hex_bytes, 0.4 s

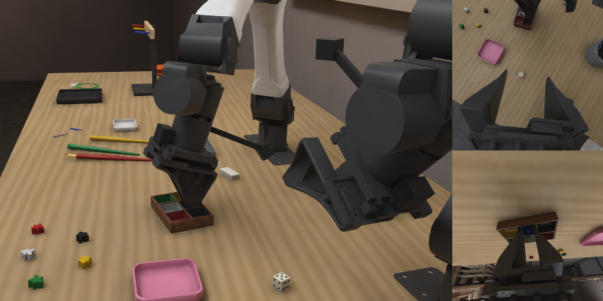R -45 360 743, -30 94 -14, 42 0 -91, 20. L 109 222 543, -40 78 48, 85 12 51, 75. Camera 378, 1 34 94, 100 -2 0

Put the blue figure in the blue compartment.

8007DE79781E81E7F69A4800800800800800800000
